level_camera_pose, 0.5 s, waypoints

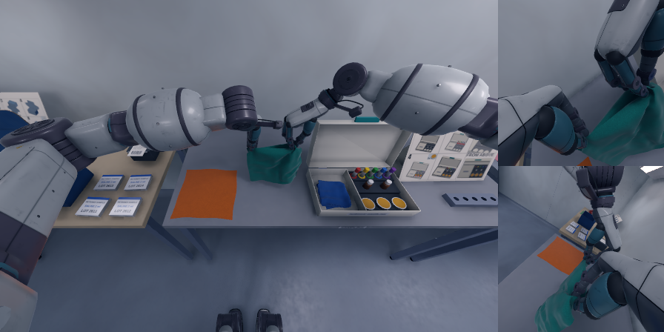R 171 427 473, 0 100 0, -100 0 7, 0, tips 23 51 153, 36 65 155, 6 61 155. L 15 442 478, 1 100 0, -14 1 -99, 0, tips 18 -48 154, 29 -61 154, 6 -61 155. Base. Head 0 50. Camera 671, 0 77 64, 100 0 0
R543607368500600500400500507000t500500500i500500500m500500500 L504610369501600500486501401000t500500500i500500500m500500500 B500500500 E500500

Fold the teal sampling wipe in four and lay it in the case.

R543598372500600500400500507000t501529487i493481491m501491495 L502602373500600500486500401000t507468487i499520491m500511495
